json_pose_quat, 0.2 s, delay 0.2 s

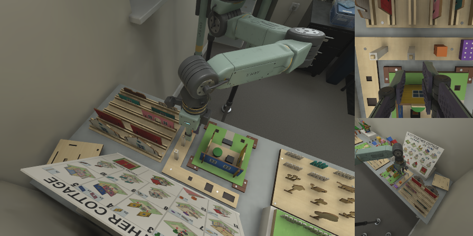R 740 64 113, 0 0 -100, -100 1 0, 24. Base. Camera 1011 146 621, -50 -24 -83, -43 90 -1
{"arm": {"position": [0.740, 0.064, 0.113], "rotation": [0.000, 0.704, -0.710, 0.001], "gripper": 0.024}, "base": [0.000, 0.000, 0.000]}

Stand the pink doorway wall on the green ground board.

{"arm": {"position": [0.717, -0.031, 0.110], "rotation": [0.003, 0.704, -0.710, 0.001]}}
